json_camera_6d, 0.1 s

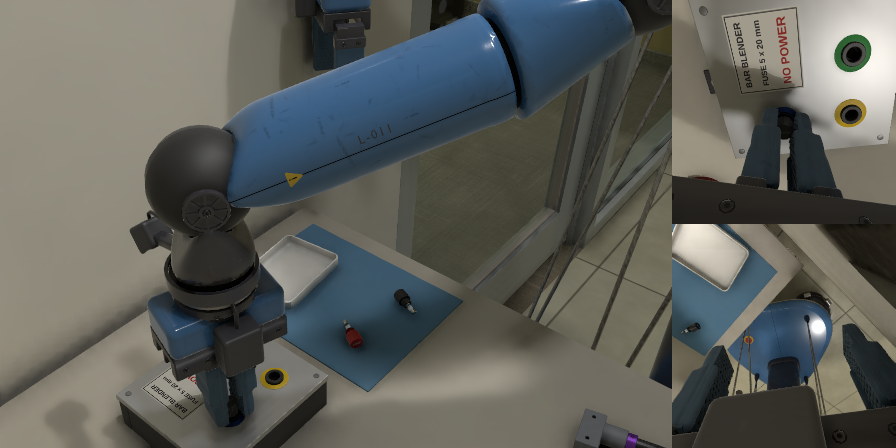R 0 -161 849, -1 80 59, -23 -58 78, 94. L -91 150 653, 0 80 60, 84 -32 43, 13. Camera 1369, 1 -80 -59
{"right": {"position": [0.000, -0.161, 0.849], "rotation": [-0.974, 0.132, -0.187, -0.228, -0.580, 0.782], "gripper": 0.094}, "left": {"position": [-0.091, 0.150, 0.653], "rotation": [-0.538, -0.502, 0.677, 0.843, -0.320, 0.432], "gripper": 0.013}}

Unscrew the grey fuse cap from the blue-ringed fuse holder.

{"right": {"position": [0.000, -0.161, 0.849], "rotation": [-0.974, 0.132, -0.187, -0.228, -0.580, 0.782], "gripper": 0.094}, "left": {"position": [-0.092, 0.151, 0.654], "rotation": [-0.857, -0.308, 0.412, 0.515, -0.512, 0.688], "gripper": 0.000}}
